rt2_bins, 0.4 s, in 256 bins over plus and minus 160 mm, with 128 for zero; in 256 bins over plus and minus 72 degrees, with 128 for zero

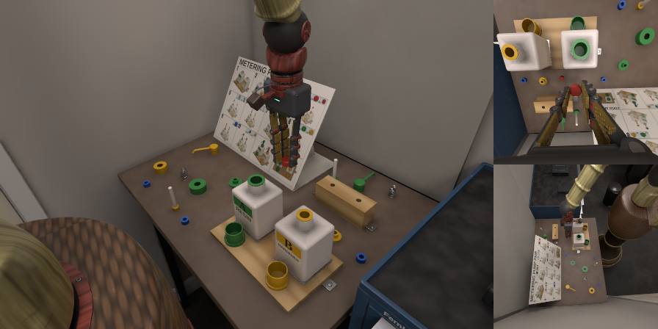R 542 262 185, 1 0 -100, -16 99 0, 24. Base. Camera 193 -232 610, 36 72 -59, 87 -49 -8

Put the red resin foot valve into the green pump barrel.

0 73 128 138 128 128 128 216 128 128 128
